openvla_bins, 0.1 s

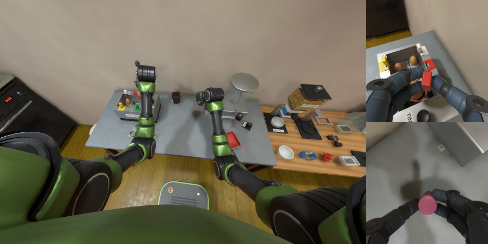R 145 -111 834, 22 26 94, 79 53 -32, 15, tips 0 -17 145, 12 15 146, -12 15 146. L -265 -250 757, -63 6 77, 53 -69 49, 7, tips 0 12 145, 12 -12 147, -12 -11 147. Base. Camera 808, 0 -53 -85

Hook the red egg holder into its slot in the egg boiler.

128 128 128 128 128 128 0 128 128 128 128 128 128 128 128 128 117 123 133 127 118 111 0 128 128 128 128 128 128 128 128 128 128 128 128
